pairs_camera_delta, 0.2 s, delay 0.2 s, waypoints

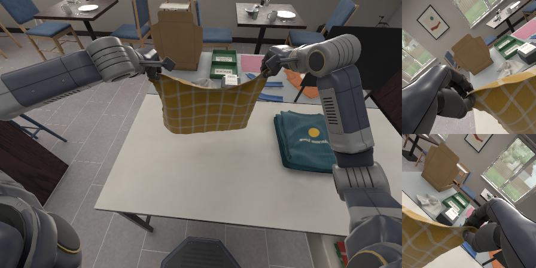R 221 -204 571, -6 29 95, -16 -95 28, 0, tips 15 46 122, 22 56 125, 4 54 124, -13 51 121, -28 53 109. L -148 -190 560, 3 29 96, -6 95 -29, 0, tips 17 -47 121, 22 -59 125, 4 -54 123, -12 -53 121, -28 -55 109. Base. Head 5 52. Camera 1514, 0 -61 -79

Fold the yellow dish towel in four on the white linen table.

R: position x=+4 y=+26 z=-9 rotation rx=-2.9 ry=+0.1 rz=-0.7 thumb thumb_x=+2 thumb_y=+12 thumb_z=-6 index index_x=-1 index_y=-10 index_z=-4 middle middle_x=+0 middle_y=-4 middle_z=-2 ring ring_x=+0 ring_y=+0 ring_z=+0 little little_x=+0 little_y=+1 little_z=+0 | L: position x=-2 y=+25 z=-8 rotation rx=-2.8 ry=-0.3 rz=+0.2 thumb thumb_x=+1 thumb_y=-10 thumb_z=-5 index index_x=-1 index_y=+11 index_z=-4 middle middle_x=+0 middle_y=+1 middle_z=+0 ring ring_x=+0 ring_y=-1 ring_z=+0 little little_x=+0 little_y=+0 little_z=+0 | base forward=+0 left=+0 turn_left=+0.0
